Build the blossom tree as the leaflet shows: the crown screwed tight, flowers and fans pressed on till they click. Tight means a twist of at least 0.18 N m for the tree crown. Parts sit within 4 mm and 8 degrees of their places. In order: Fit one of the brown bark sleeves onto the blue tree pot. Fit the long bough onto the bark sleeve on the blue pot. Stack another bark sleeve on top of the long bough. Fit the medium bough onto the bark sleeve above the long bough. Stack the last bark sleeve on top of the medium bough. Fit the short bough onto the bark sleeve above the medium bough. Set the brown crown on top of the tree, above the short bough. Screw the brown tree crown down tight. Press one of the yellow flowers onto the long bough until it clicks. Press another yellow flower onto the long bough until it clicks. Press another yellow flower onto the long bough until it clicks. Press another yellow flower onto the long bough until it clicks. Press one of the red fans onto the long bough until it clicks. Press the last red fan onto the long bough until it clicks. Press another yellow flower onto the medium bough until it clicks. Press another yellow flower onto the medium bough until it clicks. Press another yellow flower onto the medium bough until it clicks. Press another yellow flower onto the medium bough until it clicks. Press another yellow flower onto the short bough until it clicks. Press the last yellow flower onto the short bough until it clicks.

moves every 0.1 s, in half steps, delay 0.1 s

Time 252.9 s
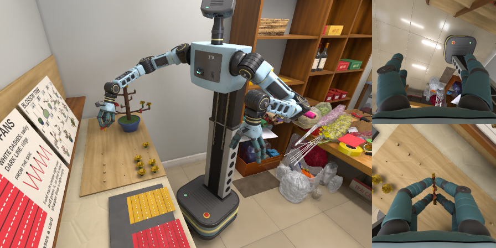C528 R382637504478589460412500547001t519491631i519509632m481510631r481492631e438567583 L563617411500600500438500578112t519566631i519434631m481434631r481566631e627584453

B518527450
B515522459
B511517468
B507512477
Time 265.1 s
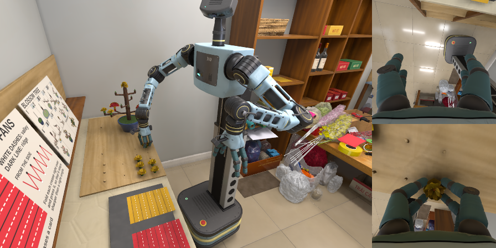C528 R438679515501600500441500581022t519482631i519520631m481520631r481480631e453580575 L544617395500600500452500588112t519566631i519434631m481434631r481566631e612584422

Rt500505498i500492498m500492498r500507498
Rt500509496i500485495m500485495r500514495
Rt500512495i500481493m500481493r500518493
Ri500484493m500483493
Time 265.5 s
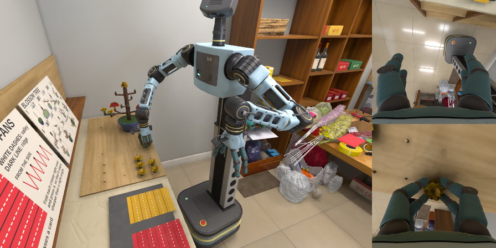C528 R438679515501600500441500581017t519484631i519517631m481518631r481482631e453580575 L544617395500600500452500588112t519566631i519434631m481434631r481566631e612584422

Rt499510496
hold
R501490502
R501476502
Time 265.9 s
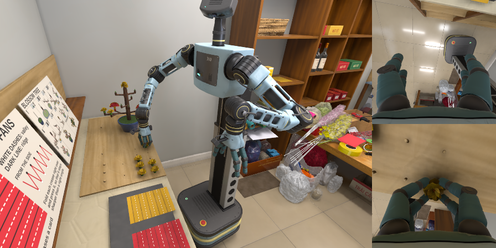C528 R438679515501600500441500581015t520485630i519516631m481517631r481483630e453580575 L544617395500600500452500588112t519566631i519434631m481434631r481566631e612584422

R502450504e489472520
R504422509
R507396521
R510380537500500500500
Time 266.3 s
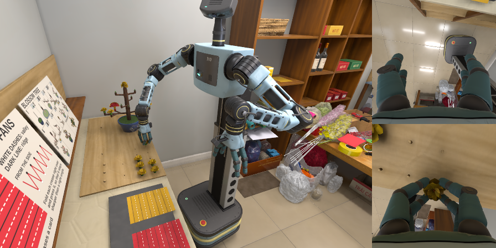C528 R438672515500600500441500581015t520485630i519516631m481517631r481483630e452576578 L544617395500600500452500588112t519566631i519434631m481434631r481566631e612584422

R511376556
R513378575
R513386590
R512394602
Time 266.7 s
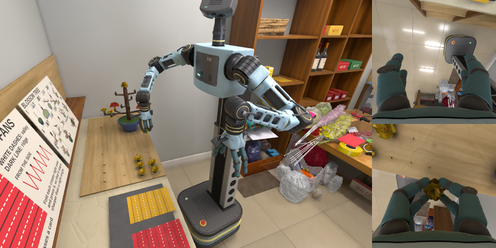C528 R439652522499600499441500581015t520485630i519516630m481517631r481483630e453566591 L544617395500600500452500588112t519566631i519434631m481434631r481566631e612584422

R509404610
R503412617
R496420622
R490428627
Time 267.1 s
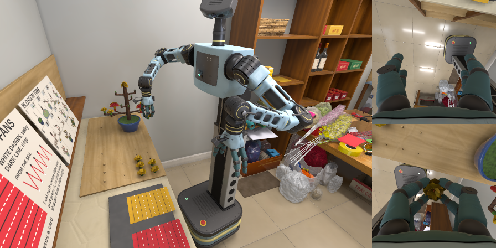C528 R440636540499600499441500581015t520485630i519516630m481517631r481483630e463553608 L544617395500600500452500588112t519566631i519434631m481434631r481566631e612584422

R483434630
R475440633
R465446633e589454539
R455454631
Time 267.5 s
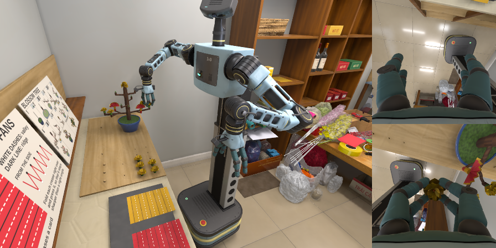C528 R438624561500600499441500581015t520485630i519516630m481517631r481483630e479540619 L544617395500600500452500588112t519566631i519434631m481434631r481566631e612584422

R445460629
R435466625
R423472619
R412478613
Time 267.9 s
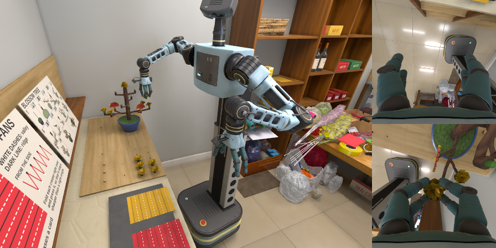C528 R430617582500600499441501581015t520485630i519516630m481517631r481483630e489536622 L544617396500600500452500588112t519566631i519434631m481434631r481566631e612585422

R401484602
R390490594
R381498578
R372506562
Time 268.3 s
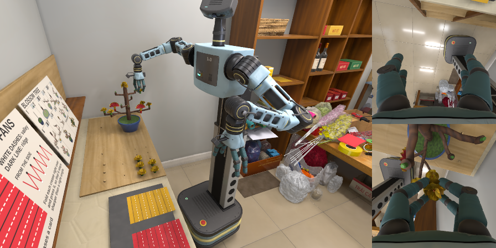C528 R414614600501600499441501581015t520485630i519516630m481517631r481483630e484538621 L544617396500600500452500588112t519566631i519434631m481434631r481566631e612585422

R379514538
R394522512
R425520494
R458514488
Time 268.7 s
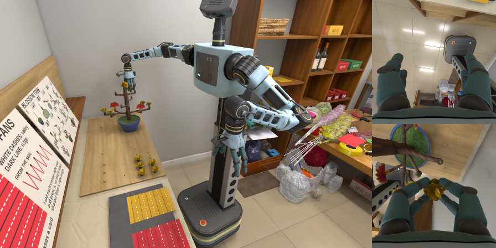C528 R394616609501600498441502581015t520485630i519516630m481517631r481483630e469546613 L543617396500600500452500588112t519566631i519434631m481434631r481566631e612585422

Rt498509497i501486494m501484493r501516493
hold
hold
R502498499501500502500i501486494m501483493r501515494
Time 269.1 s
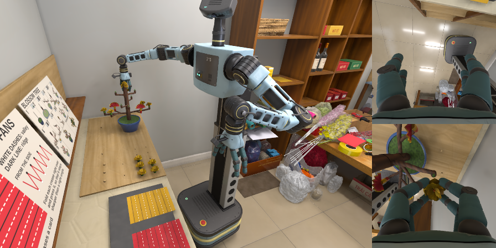C528 R388618608501600499441501581015t519485630i519516630m481518631r481483630e464549609 L544617395500600500452500588112t519566631i519434631m481434631r481566631e612585422

Ri501486494m501483493r501515494
Ri501486494m501483493r501515494
Ri501486494m501483493r501515494
Ri501486494m501483493r501515494
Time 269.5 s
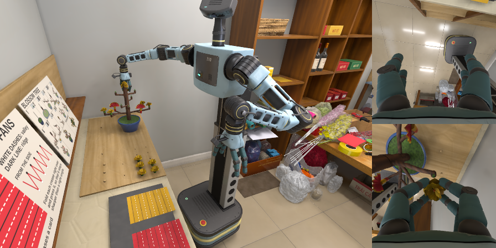C528 R388618608500600500441500581015t519485630i519516630m481518630r481483630e464549609 L543617395500600500452500588112t519566631i519434631m481434631r481566631e612585422

R504498500i501486494m501483493r501515494
R504498500i501486494m501483493r501515494
Ri501486494m501483493r501515494
Ri501486494m501483493r501515494
Ri501486494m501483493r501515494
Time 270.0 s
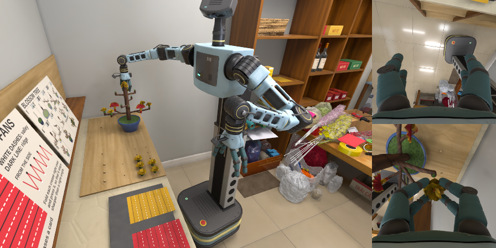C528 R389618608500600500441500581015t519485630i519516630m481518630r481483630e464549609 L544617396500600500452500588112t519566631i519434631m481434631r481566631e612585422

Ri501486494m501483493r501515494
Ri501486494m501483493r501515494
Ri501486494m501483493r501515494
R499498498i501486494m501483493r501515494
R498498495i501486494m501483493r501515494
R494498492i501486494m501483493r501515494
R494498492i501486494m501483493r501515494
R492498492i501486494m501483493r501515494
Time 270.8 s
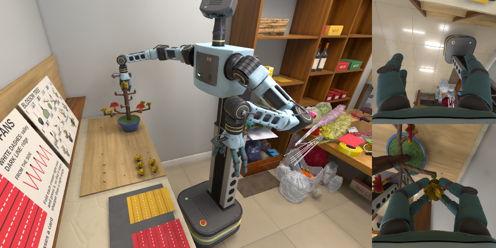C528 R388618607500600500441500581015t519485630i519516630m481518630r481483630e463549608 L544617396500600500452500588112t519566631i519434631m481434631r481566631e612585422

R492498492i501486494m501483493r501515494
R492498492i501486495m501483493r501515494
R494498492i501486495m501483493r501515494
R495500493i501486495m501483493r501515494
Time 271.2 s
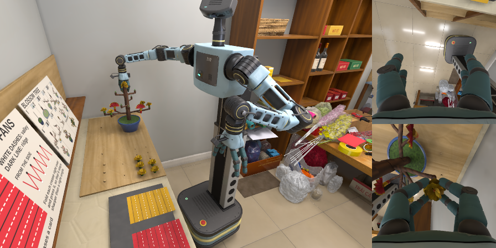C528 R386618606500600500441500581015t519485630i519516630m481518630r481483630e462550607 L543617396500600500452500588112t519566631i519434631m481434631r481566631e612585422

R495504493t499507497i501488495m501486494r501513495
R496508495t499505498i501491496m501488495r501510496
R499510498i501491496m501488495r501510496
R502512499t499506498i501491496m501488495r501510496e494496496
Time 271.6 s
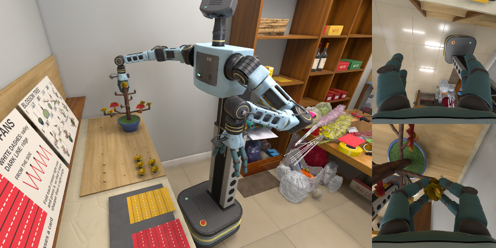C528 R385618605500600500441500581016t519484630i519516630m481518630r481483630e460551605 L544617396500600500452500588112t519566631i519434631m481434631r481566631e612585422

R503512501i501491497m501489496r501511496
R502510499i501491497m501489496r501511496
R502510499i501491497m501489496r501511496
Ri501491497m501489496r501511496
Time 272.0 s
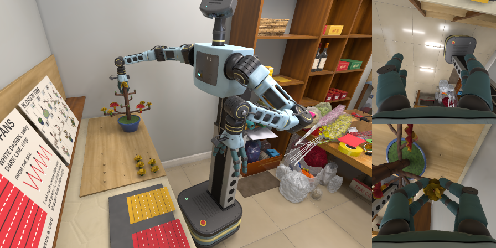C528 R385621605500600500441500581016t519484630i519516630m481518630r481483630e460550605 L544617396500600500452500588112t519566631i519434631m481434631r481566631e612584422

R503504501i501491497m501488496r501511496
Rt499507498i501490497m501488496r501512496
Rt499508498i501488496m501486495r501513495
Rt499509497i501486495m501484494r501515494
Ri501485494m501483493r501516493
R503498501t499509497i501486495m501483494r501516494
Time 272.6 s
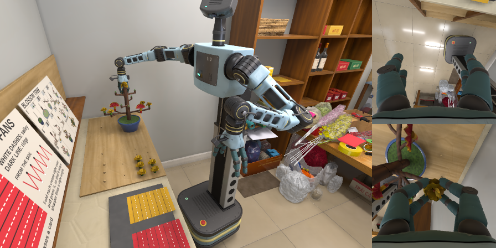C528 R385621605500600500441500581015t519485631i519516630m481518630r481483630e460551604 L544617395500600500452500588112t519566631i519434631m481434631r481566631e612584422

Ri501486494m501483493r501515494
Ri501486494m501483493r501515494
Ri501486494m501483493r501515494
R503500501t499506498i501491497m501490496r501509497
Rt500501500i500499500m500498500r500502500
Rt500498500i500502500m500502500r500498500
Rt500496500i500504500m500504500r500496500
Rt500491500i500508500m500508500r500492500
Rt499486500i500513500m500514500r500486500
Ri500512500m500508500
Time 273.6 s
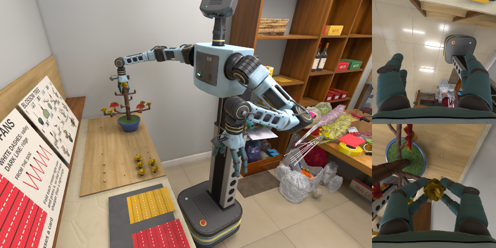C528 R385621605500600500441500581024t519480631i519520631m481522630r481479630e460551605 L544617395500600500452500588112t519566631i519434631m481434631r481566631e612584422

Rt499495500i500506500r500494500
Rr500499500
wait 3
R502492499
R502478499m500500501
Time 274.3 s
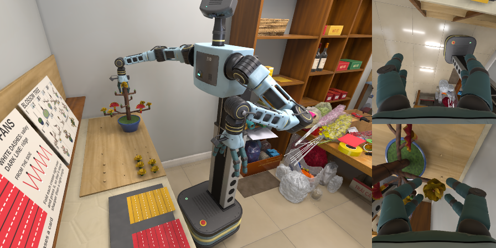C528 R385622605500600500441500581044t518470631i519530631m481530630r481469630e460551605 L544617396500600500452500588112t519566631i519434631m481434631r481566631e612584422

R504454498
R505424498500496500500
R508398492500490500500
R512376482500484500500r500500501
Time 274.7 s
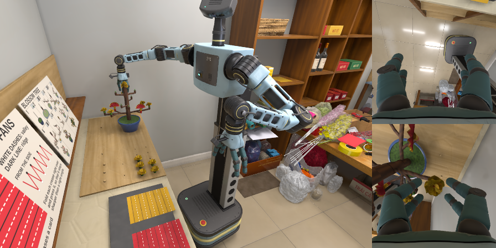C528 R385615605500600500441500581044t518470631i519530631m481530631r481470630e461549606 L543617396500600500452500588112t519566631i519434631m481434631r481566631e612584422

R517370464500480500500
R526376440500476500500
R534394418499472498500
R544422396499470498500
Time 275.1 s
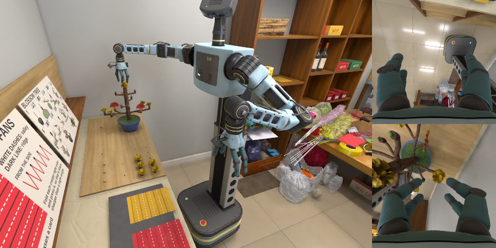C528 R387595600499600500433499574044t518470631i519530631m481530631r481469631e463545608 L544617396500600500452500588112t519566631i519434631m481434631r481566631e612584422

R548448381499468498500
R553476372499466498500
R554496369499464498500
R556514369499462498500
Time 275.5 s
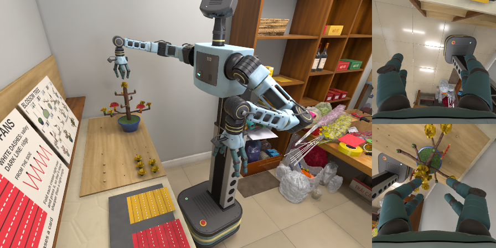C528 R393585581499600500421499561044t518470631i519530631m481530631r481469631e464544609 L544617395500600500452500588112t519566631i519434631m481434631r481566631e612584422

R555528371499462498500
R553538372499460498500e474508476
R552546375498460496500e471508473
R551552377498458496500
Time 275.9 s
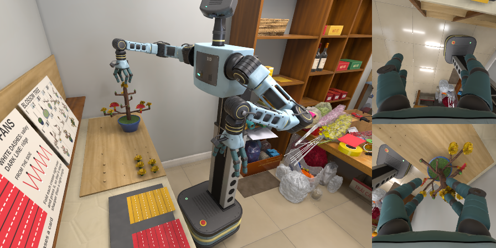C528 R401588560499600501410499543044t518470631i519530631m481530631r481469631e461545607 L544617395500600500452500588112t519566631i519434631m481434631r481566631e612584422

R551558382497460499500
R550562384497460499500
R549566387497460499500
R546570390497458499500
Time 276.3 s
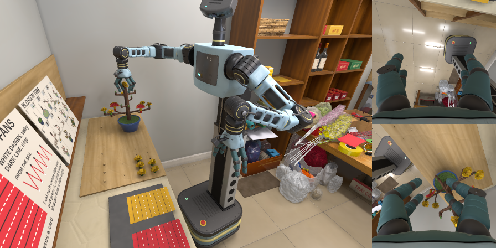C528 R409597540500600500402500521044t518470631i519530631m481530631r481469631e456547600 L544617395500600500452500588112t519566631i519434631m481434631r481566631e612584422

R546574390498458501500
R545578393498458501500
R544582396498460501500e467536425
R543586398500460500500e471534423
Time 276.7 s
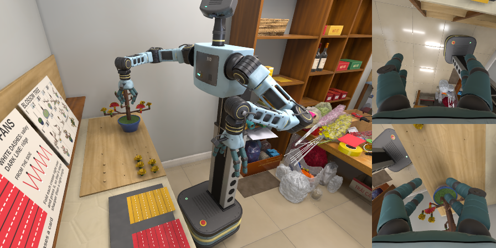C528 R416609522500600500400500497044t518470631i519530631m481530631r481469631e449553590 L544617395500600500452500588112t519566631i519434631m481434631r481566631e612584422

R543590398498462501500
R540594402498462501500
R540598406498464501500
R539602409498464501500
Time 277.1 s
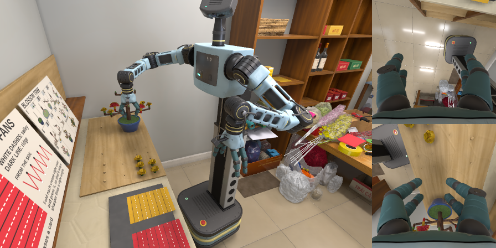C528 R422624505500600501403500475044t518470631i519530631m481530631r481470631e445559577 L544617395500600500452500588112t519566631i519434631m481434631r481566631e612584422

R538608413498466501500
R536612419498468501500
R533618426498470501500
R528626435498472501500e527556412
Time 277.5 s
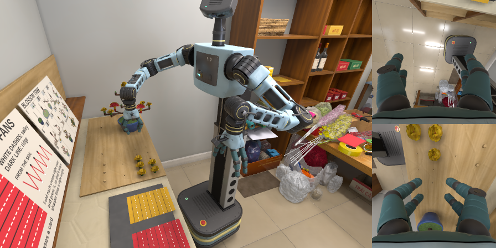C528 R428642490500600501410501456044t518470631i519530631m481530631r481470631e444568562 L544617395500600500452500588112t519566631i519434631m481434631r481566631e612584422

R523626448496476502500e531552421
R515616465496482502500
R510592483497486503500
R505556496
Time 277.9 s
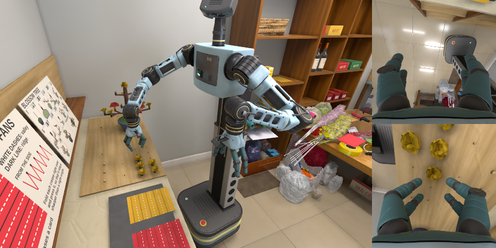C528 R432662480501600501417501444044t518470631i519530631m481530631r481470631e449577548 L544617395500600500452500588112t519566631i519434631m481434631r481566631e612584422

R503526501
R499508503498500501500
R501502502
hold
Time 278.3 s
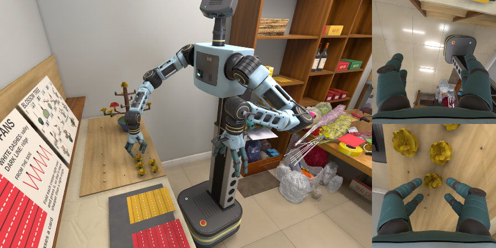C528 R432669479500600500419500441044t518470631i519530631m481530631r481470631e451580544 L544617395500600500452500588112t519566631i519434631m481434631r481566631e612584422

hold
hold
hold
R500500504
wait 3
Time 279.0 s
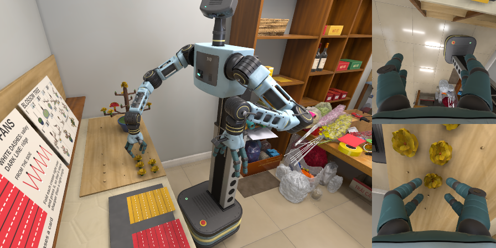C528 R432670479500600500419500441044t518470631i519530631m481530631r481470631e451580545 L544617395500600500452500588112t519566631i519434631m481434631r481566631e612584422

R503516503t500503500i500497500m500496500r500504500
R507530501t500505500i500496500m500495500r500506500
R507544501i500496500m500495500
R504544500t500505500i500496500m500494499r500506499
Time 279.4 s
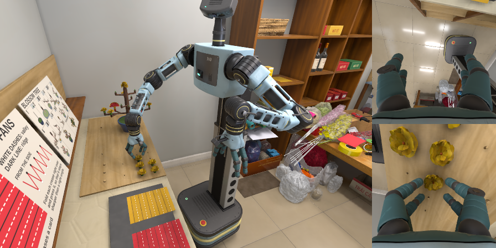C528 R433673479500600500419500441038t518473631i519528631m481527631r481473631e452581544 L544617395500600500452500588112t519566631i519434631m481434631r481566631e612584422

R503536503t500505500i500496500m500494499r500506499
R501524502t500505500i500496500m500495500r500505500
R502512504t500505500i500496500m500496500r500504500
Rt500505500i500496500m500496500r500504500
